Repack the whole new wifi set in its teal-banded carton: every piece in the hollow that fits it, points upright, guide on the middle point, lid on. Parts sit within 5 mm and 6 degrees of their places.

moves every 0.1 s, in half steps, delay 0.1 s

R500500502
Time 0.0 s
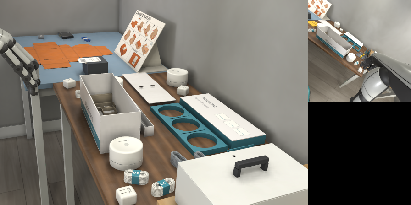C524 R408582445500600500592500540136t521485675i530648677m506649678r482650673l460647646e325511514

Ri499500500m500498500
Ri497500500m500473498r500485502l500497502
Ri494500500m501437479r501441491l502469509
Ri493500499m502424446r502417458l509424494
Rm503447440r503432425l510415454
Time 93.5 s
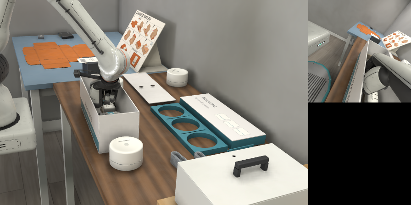C524 R450653556488599497478500598000t522554677i524578679m509564589r486561579l469560572e399515524

Rt500494500i499507500m500500503r500496504l500500504
Rm500498510r500498508l500498505
Rt499498500i498502500m500499506r500499506l501497508
Rm500499509r500500504l501498505
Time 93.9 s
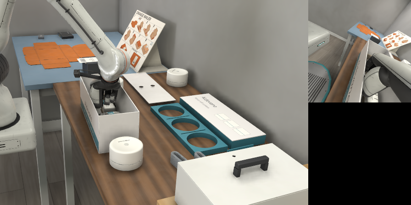C524 R450653556488599497478500598004t522548677i523585679m509562597r486558587l469557578e399515524

Ri499500499m500500508r500500503
Rr500500503l501500502
Rr500500503
Rr500500503l501500502
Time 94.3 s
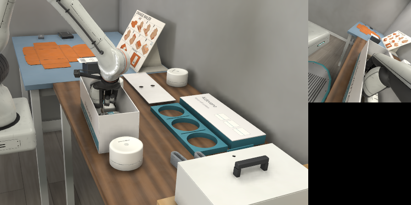C524 R450653556488599497478500598004t521548677i522585678m509562605r486558591l469556582e399515524

Rr500500503l500499502
hold
R500496500
R500482500l501500500
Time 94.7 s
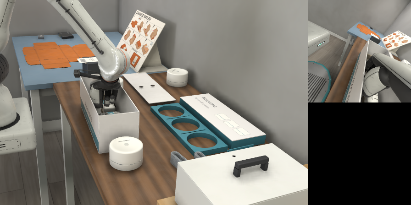C524 R450652556488599497478500598004t521548677i522585678m509562605r486557593l469555584e399515524

R498462500
R498438498
R498420498
R500408500
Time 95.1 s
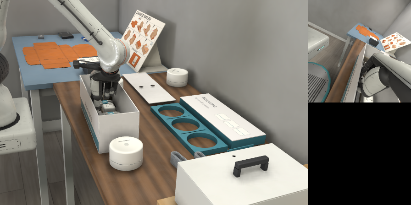C524 R450640556488599497478500598004t521548677i522585678m509562605r486558593l470556584e390513523

R500404500
R502406498
R508408494500502500500t500497500i500503500
R532432474500514494500t500491500i499509500
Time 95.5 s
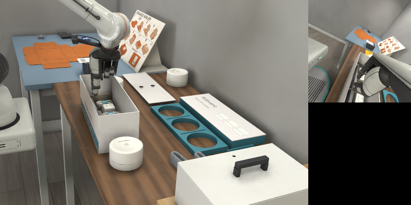C524 R451620556490599498479500598005t521547677i522585678m509562605r486558593l470556584e378511522

R557462455498524488500t500490500i499510500
R573484443496530486500
R579496443494532484500
R581500441492534482500
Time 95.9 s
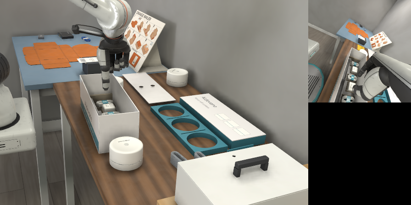C524 R466615545499600497500503600019t521538677i521595678m509562605r486558593l470556584e377511522

R581500441492534480500
R583498441490534478500
R581500441488532480500
R581500441486532480500
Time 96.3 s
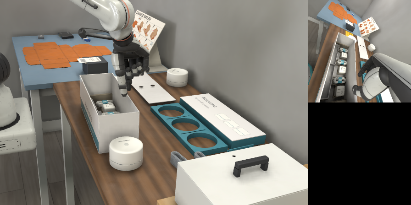C524 R484615532510599489526508596020t521538677i521595678m509562605r486558593l470556584e380511520

R581500443486534480500
R583502443484534482500
R585504443484534482500
R585508443484534482500
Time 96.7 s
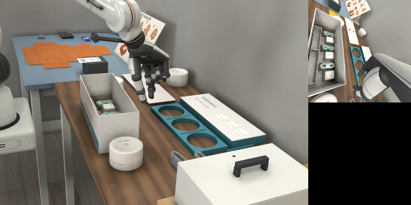C524 R503616518516596476550513585020t521538677i521595678m509562605r486558593l470556584e385512519

R583514445482532484500
R583522445480532486500
R581528447482530486500
R579532451482528486500
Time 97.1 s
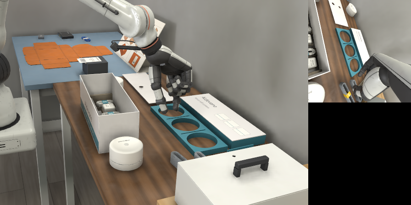C524 R520620505515591461570518569020t521538677i521595678m509562605r486558593l470556584e397515518

R575536455482528488500
R568538459482526490500
R562536463484522492500
R562538463484522492500
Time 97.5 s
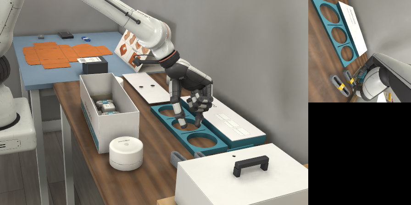C524 R535628495510585448583521551020t521538677i521595678m509562605r486558593l470556584e411521518

R560540463484522492500
R548534471486518494500
R536526478488512496500
R520514488492506496500
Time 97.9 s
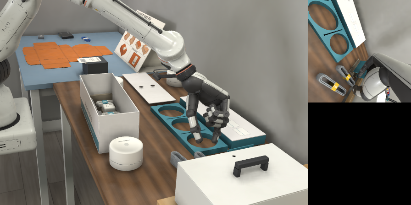C524 R546635487504580439590523536020t521538677i521595678m509562605r486558593l470556584e423528518

R510506494
R504502498498500498500
hold
hold
